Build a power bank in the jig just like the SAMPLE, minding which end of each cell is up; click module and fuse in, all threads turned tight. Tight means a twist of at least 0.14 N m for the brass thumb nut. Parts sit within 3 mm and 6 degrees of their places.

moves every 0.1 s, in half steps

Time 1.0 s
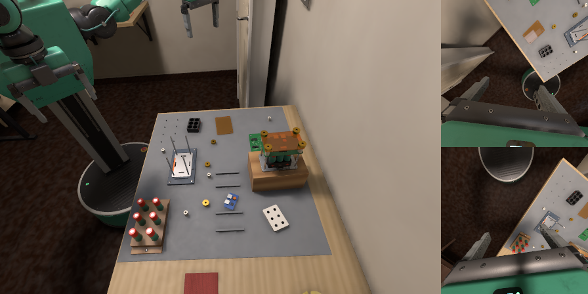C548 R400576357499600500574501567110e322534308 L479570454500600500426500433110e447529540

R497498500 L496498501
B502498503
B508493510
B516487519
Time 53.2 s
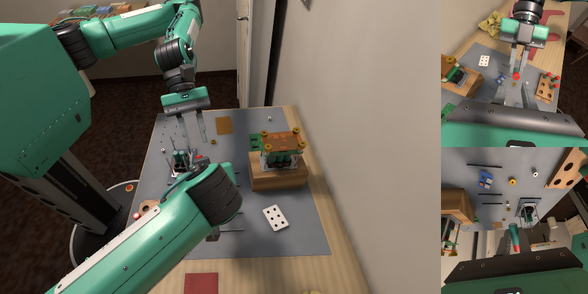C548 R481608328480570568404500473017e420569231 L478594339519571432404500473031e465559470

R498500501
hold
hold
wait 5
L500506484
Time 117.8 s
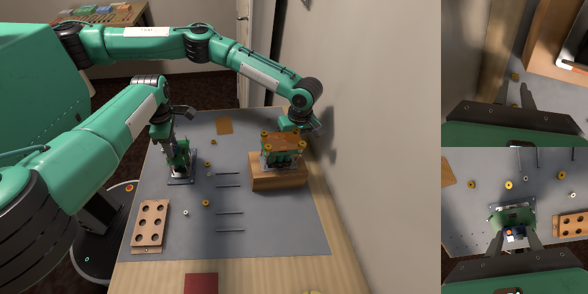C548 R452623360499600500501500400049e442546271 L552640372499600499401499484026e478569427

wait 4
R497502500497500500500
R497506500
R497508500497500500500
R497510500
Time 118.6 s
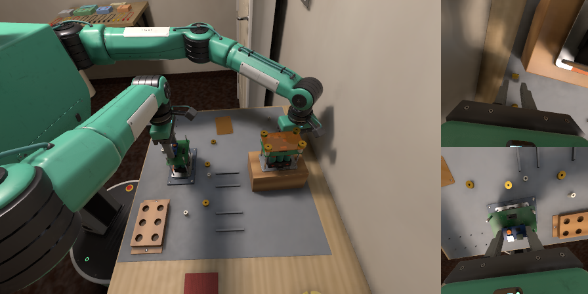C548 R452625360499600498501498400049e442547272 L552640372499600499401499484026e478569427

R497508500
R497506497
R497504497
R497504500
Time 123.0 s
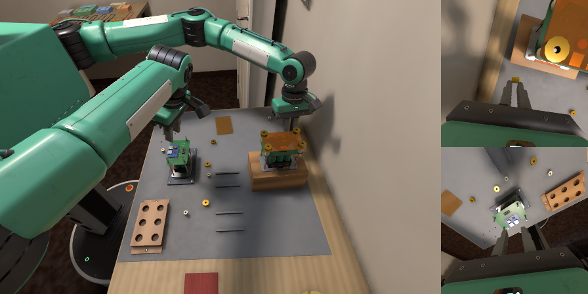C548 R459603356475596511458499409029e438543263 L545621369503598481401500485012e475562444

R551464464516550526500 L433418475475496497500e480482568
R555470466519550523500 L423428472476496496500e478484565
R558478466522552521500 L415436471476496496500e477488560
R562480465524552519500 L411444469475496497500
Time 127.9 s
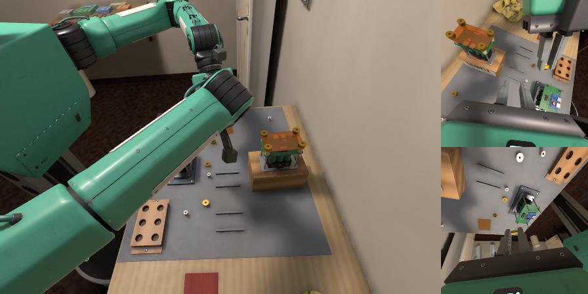C548 R479599350466586538418492444015e437550258 L495599369515579441403500474023e452561488

R451514519482452481500 L573516577526502507500e505486493
R453516518484452480500 L575520576526502507500e510494490
R455518521487452477500 L575524576526502507500e515496483
R458524521490452478500 L573530574528502506500e519494476
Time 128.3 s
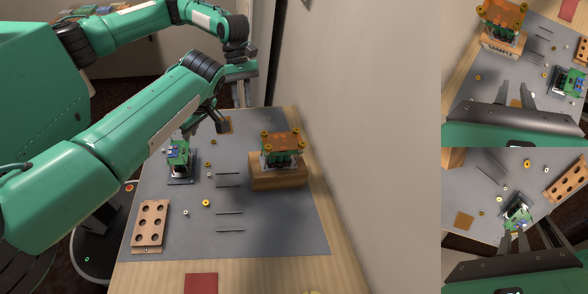C548 R469603355470594515443495418015e440545265 L512603386510590457403499476026e454559486

R462530520491452476500 L574534572527502504500e524496470
R468534518493452475500 L574540569527502504500
R473540517494452474500 L571548568528502506500
R480544514497454474500 L566558565528502506500
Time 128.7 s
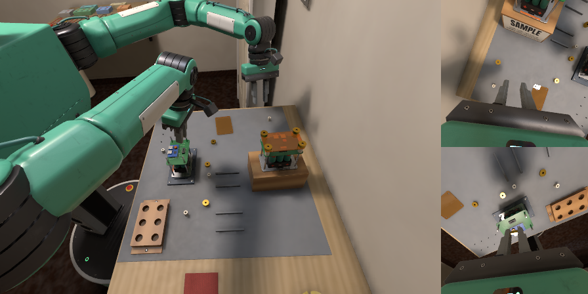C548 R462612359486599501476497403015e441544271 L529612402504597475402499478026e459559480

R489546509501456476500 L561570559527502504500
R493540503502466483500 L549578548528502503500
R496530501502482490500 L533586535528502503500e531518449
R497518500501494494500 L519576520520500502500
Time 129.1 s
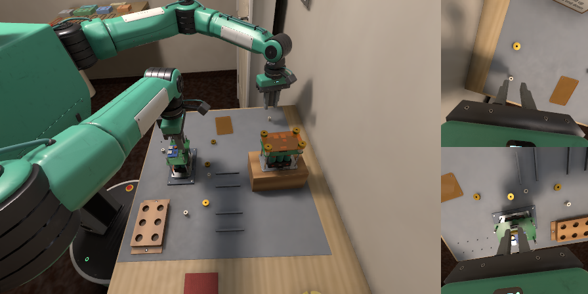C548 R461621361499600499500499400015e442546272 L540630412500600494402498480026e465563471

R499508498 L508554509511500501500
R497500500500500500500 L498530504
L496508498503500497500
L497500497
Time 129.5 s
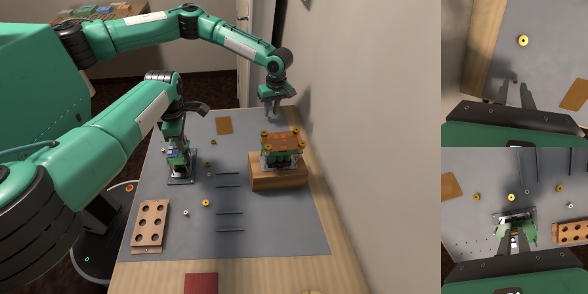C548 R461622361499600499501499400015e442547272 L541638414499600499402499480026e466566468

hold
hold
hold
hold
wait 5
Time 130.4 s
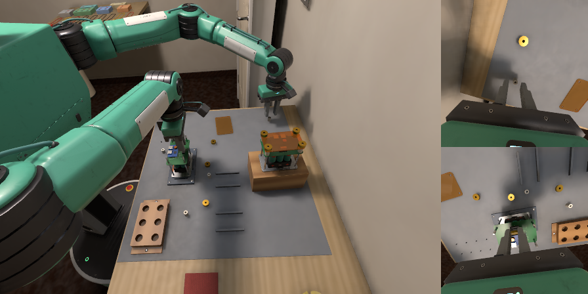C548 R461622361499600499501499400015e442547272 L541638414500600499402499480026e466566468

R497502497
R497504497500500503500
R499506498
R497506500501502502500
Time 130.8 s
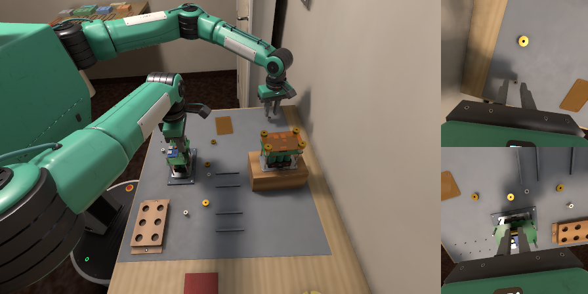C548 R461623360498600499501499400015e442548272 L541638414500600499402499479026e466566468

R497506500
R499506498500500500500
R499506498
R497506497
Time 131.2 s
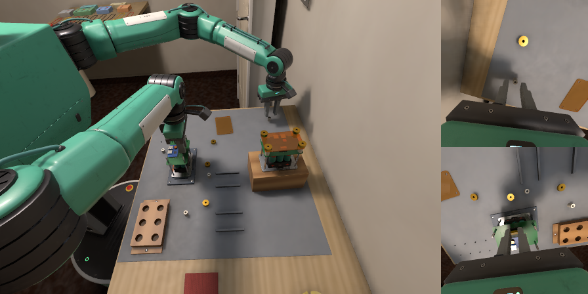C548 R461624360498600499500499400015e443549272 L541638414500600499402499479026e466566468

R497508497
R496510498
R497510500
R497510500
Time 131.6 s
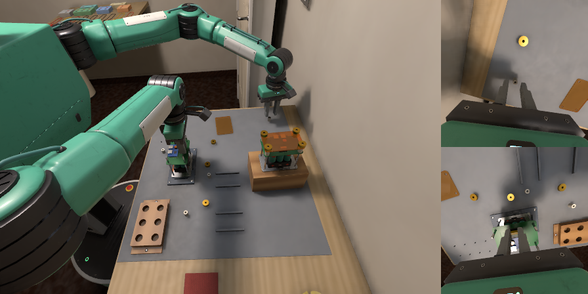C548 R461625361498600499500499400015e443549272 L541638414500600499402499479026e466566468

R497512497
R497514497
hold
hold
R497504497 L497514500
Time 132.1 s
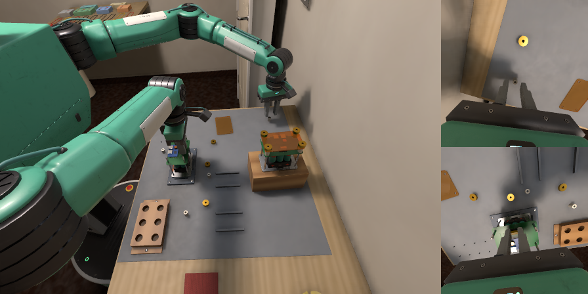C548 R461626360498600499500499400015e443550272 L541638414500600499402500479026e466566468

R497500497500500500510 L496530501499500498500
R496500498500500500509 L496528501
L497516500
L496506498
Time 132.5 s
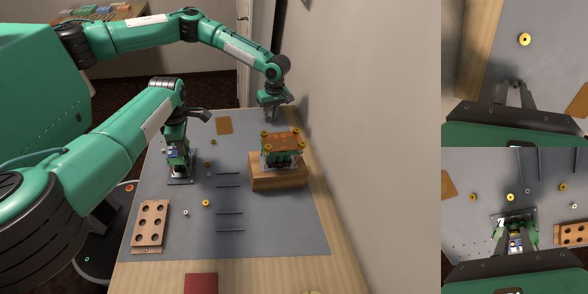C548 R461626360497600499500499400024e443550272 L541644414500600499402500479026e466569468

R499494498 L496500498502500499474
R499480498
R499468498
R499466498
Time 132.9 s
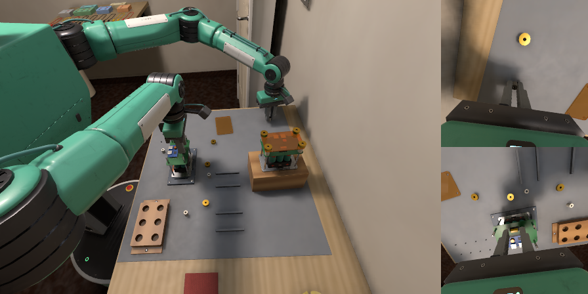C548 R461623360498600499500499400024e442548272 L541644414501600499402500479011e466569468

R499472498
R497482500
R497492500
hold
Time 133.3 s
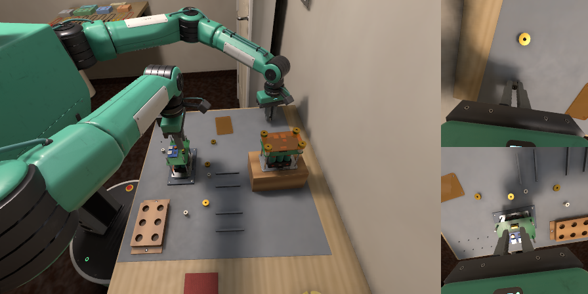C548 R461618360498600499500499400024e442546272 L541644414501600499402500479011e466569468

hold
R497480490 L495474497
R494460474e487474474 L491448495
R490450444 L472426484
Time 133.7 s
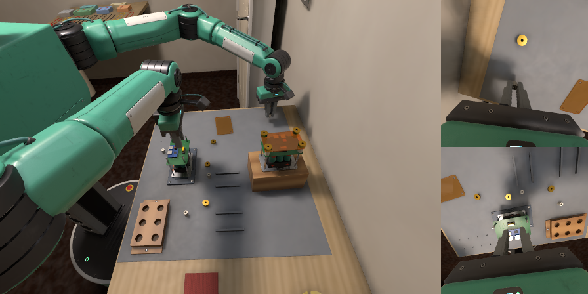C548 R460613357498600499500499400024e441543269 L540637413501600499402501479011e466567469

R487450415 L449416472500498500500
R485458399 L431422463e488464520
R484468395500500497500 L421436456500498503500e490468516
R484478392 L412448453500498503500e488478517
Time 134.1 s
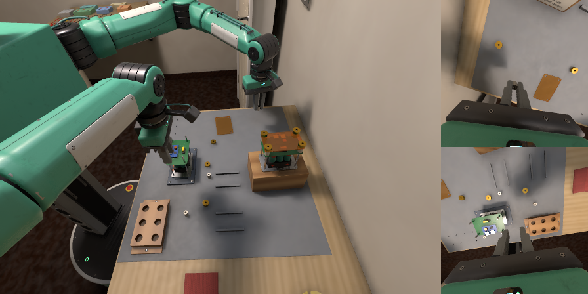C548 R458605335499600500500500400024e431538250 L524622405501600499402501478011e462559475

R484482392 L408456451e490480513
R483486393 L406464450498498501500
R483492390 L403468447
R483496390 L403472447501498502500
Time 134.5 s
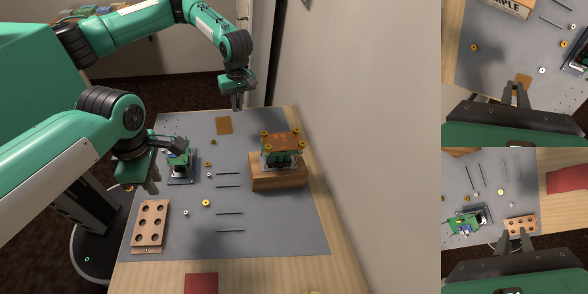C548 R454602311499600500500500400024e415539230 L504614395501600499403501477011e460555478

R483500390499500498500 L402476446501498502500
R484508397e423516437 L402482446e510486484
R484514407e430516449 L402486446498498501500e512484477
R490518434 L399490446
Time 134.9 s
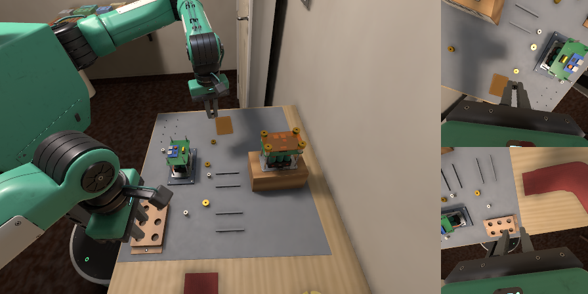C548 R451605290500600501500501400024e398543216 L483611383501600499403501475011e461552475

R494518464 L400494447500498503500
R497512487 L407504449
L417514454
L443522471500498500500
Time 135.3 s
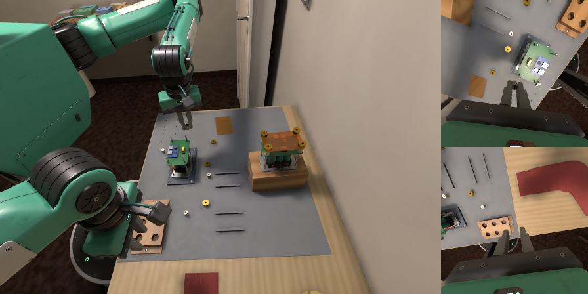C548 R451607287500600500500500400024e394545213 L464612373501600500403501475011e466552467

R498498501 L473524489
L490516498
hold
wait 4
L500500503
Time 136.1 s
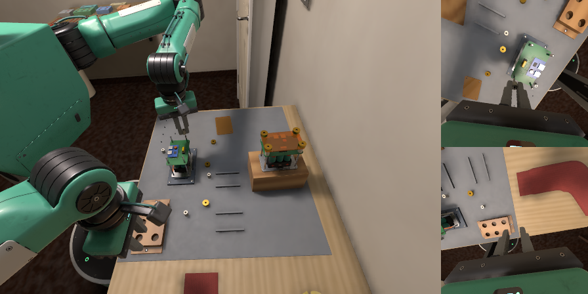C548 R451607287500600500500500400024e394545213 L462615372501600500403501474011e467553465

hold
hold
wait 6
L498500501
L499504498
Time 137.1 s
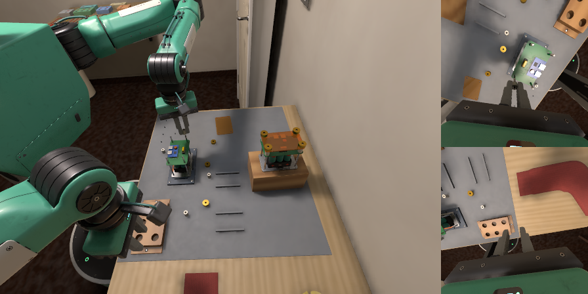C548 R451607287500600500500500400024e395545213 L462616372501600500403501474011e467553465

L500508497e503500497
L499510498e502498496
L498508501
L498508501
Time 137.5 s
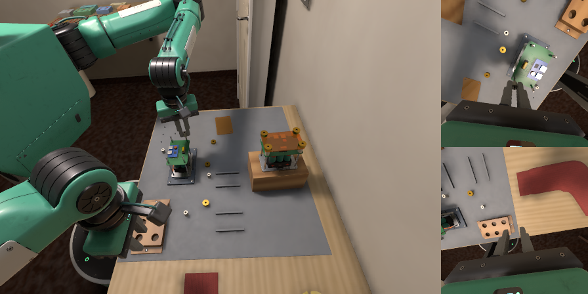C548 R451607287500600500500500400024e394545213 L462618372501600500403501474011e468553464

L498508501
L498510501
L498510501
L498508501
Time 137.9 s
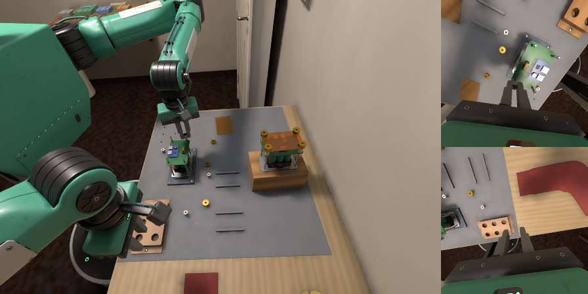C548 R451607287500600500500500400024e394545213 L463620372501600500403501474011e468555464

L498508501
L497508500
L497508500
L498510501
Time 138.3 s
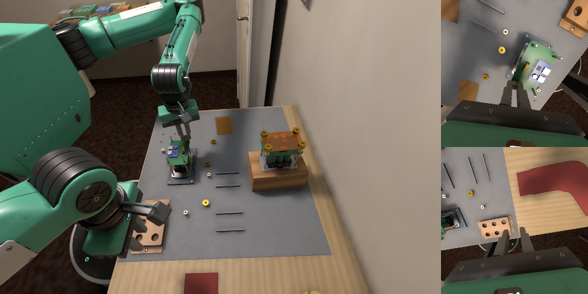C548 R451607287500600500500500400024e394545213 L463623372501600500403501474011e468556464

L498510501
L498508501
L498506501
hold
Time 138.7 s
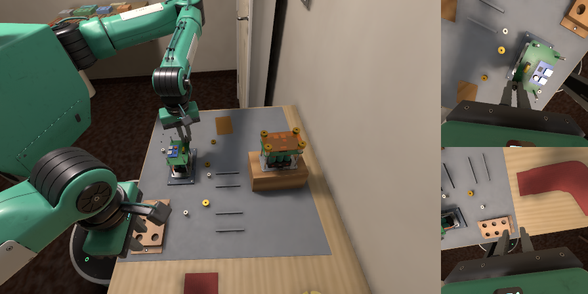C548 R451607287500600500500500400024e394545213 L463625372501600500403501474011e468557464

hold
hold
hold
L498500501500500500510
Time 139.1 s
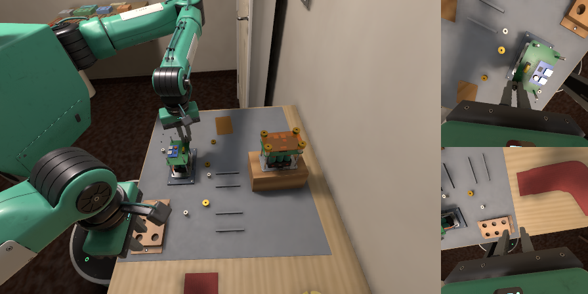C548 R451607287500600500500500400024e394545213 L463624372501600500403501474011e468557464

L498500501500500500509
hold
hold
L497496500
L497480500
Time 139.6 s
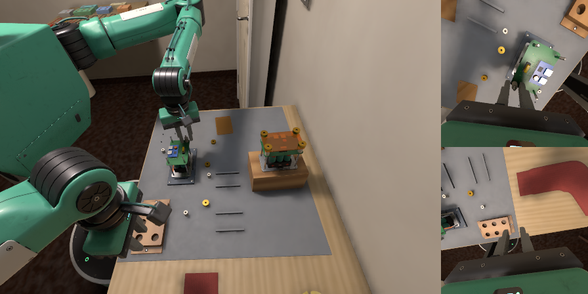C548 R451607287500600500500500400024e394545213 L462624372500600500403500474020e468557464

L500460497499504498500
R497498503 L513448481499522498500
L527450463500542500500
L542478440500560500500
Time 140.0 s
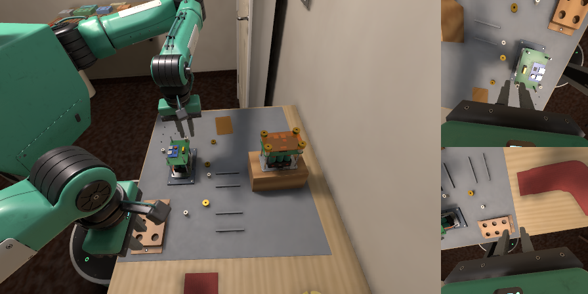C548 R451607287500600500500500400024e395545213 L467614366501600499400501496020e469553461

L553512426500574500505e529508425
R500500500 L553544426500578500500e528522423
L545564435500578500500e523534430
L532580454499574498500
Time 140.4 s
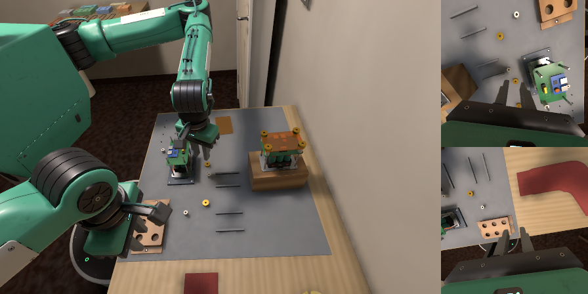C548 R451607287500600500500500400024e395545213 L478625351499600500415500552025e475557445

L520584471499568498500
L510570490499548498500
L503546497499522498500
L498522501499506498500
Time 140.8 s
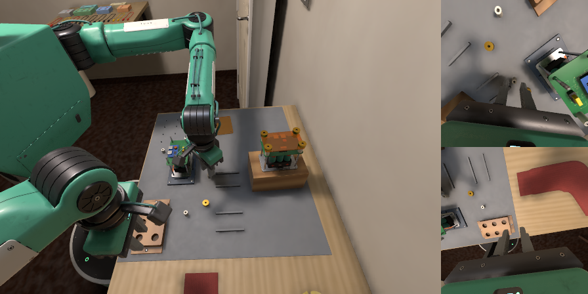C548 R451607287500600500500500400024e395545213 L480638348500600499433500575025e476566440

hold
hold
L498498501500500500500
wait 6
L500516503
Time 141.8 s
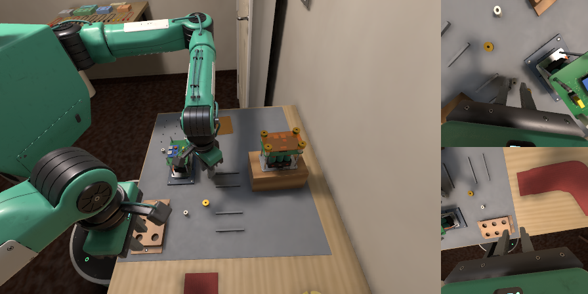C548 R451607287500600500500500400024e395545213 L480638348500600499434501575025e476566440

L500530503
L500528503500500497500
L500518500
L497508500500500500500
